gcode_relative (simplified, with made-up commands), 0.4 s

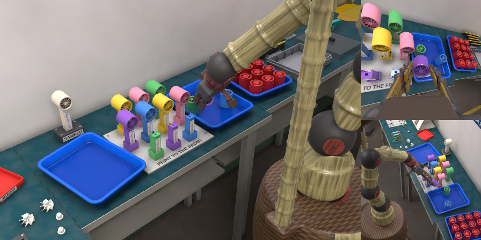R 400 176 944, 63 -23 -74, 11 -92 38, 47. Base. Camera -565 781 1660, 72 -38 -58, -47 -88 -1

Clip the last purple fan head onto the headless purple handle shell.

G91 G1 X-28.3 Y89.7 Z9.2 A15.4 B-24.6 C5.2 S37.6
